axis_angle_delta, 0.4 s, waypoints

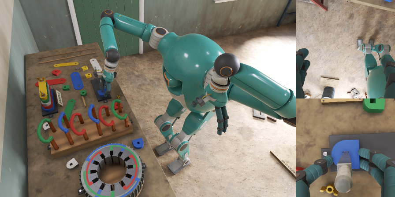R 470 -216 41, 30 -4 -95, -13 -99 0, 43, tips 0 -30 145, 12 30 146, -12 30 146. L 269 357 271, 0 0 -100, 0 -100 0, 126, tips 0 75 145, 12 -74 147, -12 -74 147. Base. Camera 739 649 846, -40 -59 -70, -85 53 3

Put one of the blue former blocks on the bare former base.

right position: 0.0 0.0 -1.0; rotation: 0.74 -0.44 -0.51 0.1; gripper: 2.8; thumb: 0.0 0.8 -0.1; index: 0.0 -0.7 -0.1; middle: 0.0 -0.6 -0.1
left position: 0.0 0.0 0.0
